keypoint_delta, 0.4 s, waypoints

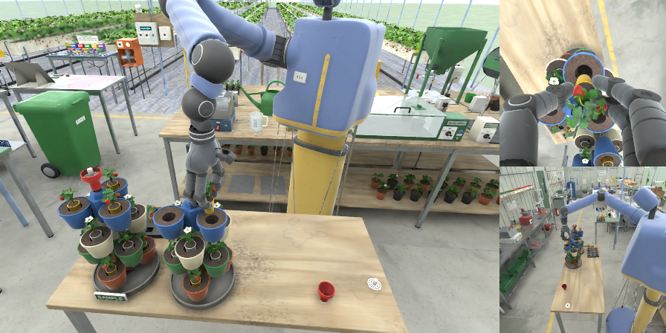R -111 464 565, 0 100 0, -44 0 -90, 24, tips 0 -23 176, 15 22 178, -15 24 178. Base. Camera 895, 0 54 84, 100 -1 0

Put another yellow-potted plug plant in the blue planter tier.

R501501498494500487507500514t500506498i500495498m500495499
